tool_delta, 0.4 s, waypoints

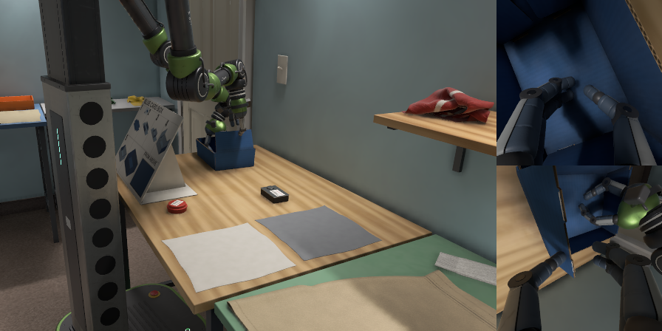R -31 379 1607, -2 85 52, -38 -49 79, 39, tips 0 -28 145, 12 27 146, -12 28 146. L -114 515 1689, 12 89 -44, -98 17 8, 13, tips 0 15 145, 12 -15 146, -12 -14 147. Base. Camera 537, 1 32 95, 100 -3 0

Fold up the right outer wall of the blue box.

R505515526495500501491t500506500i500497500m500495500 L499503507500500500513t500513504i500500499m500500500 B500500500
